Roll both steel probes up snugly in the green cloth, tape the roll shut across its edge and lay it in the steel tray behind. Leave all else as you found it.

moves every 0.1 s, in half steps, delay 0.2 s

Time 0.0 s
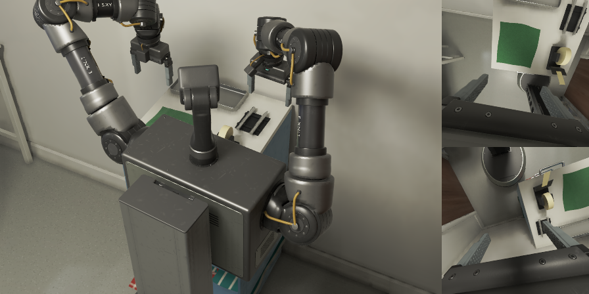C543 R527785603500600500415500553110e545698536 L440789634500600500585500447110e388707599

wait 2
L496500501
L492498503500500498500
L486498502501498496500
L479496503503498494500e478504485
L475496505503500494500e473504480
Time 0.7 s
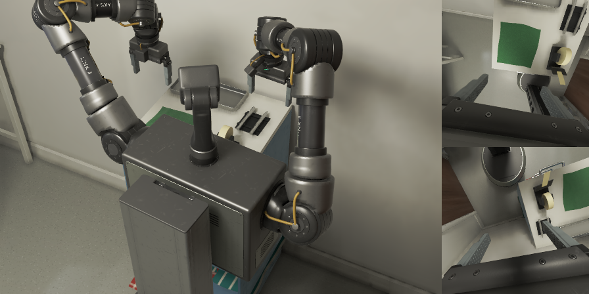C543 R527785603500600500415500553110e545698536 L439789635501600500585499447110e387707599

L471498506503500492500e468510481
L467500505501498492500e460516480
L463500507501498490500e455520475
L459504506502500488500e451526473
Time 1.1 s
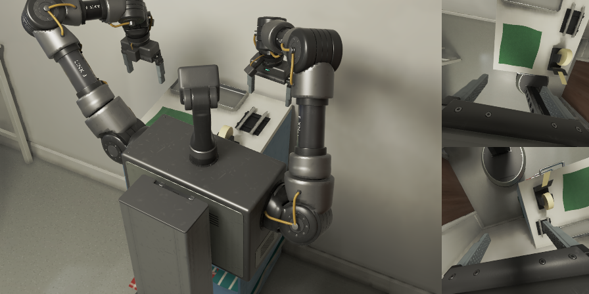C543 R527785602500600500415500553110e545698536 L433789636506600502585496448110e381709596

L457508504504502486500e447530472
L457512502504502486500e445536474
L460516500502502484500e445542474
L464522501502504484500e447548476
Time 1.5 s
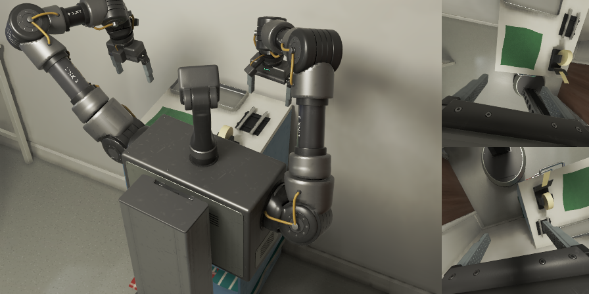C543 R527785603500600500415500553110e545698536 L425790637515599504584489448110e370714590

L468526499503508482500e447554478
L472532498503510480500e448562481
L480538497503512480500
L488542496503514480500
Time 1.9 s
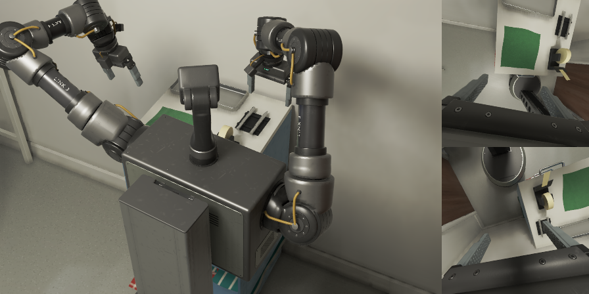C543 R527785603500600500415500553110e545698536 L417795637528596504580479444110e358724585

L498546498503516478500e462578499
L510548499503520478500e467584507
L520548499505522478500e476582513
L533548499507526479500e483582520
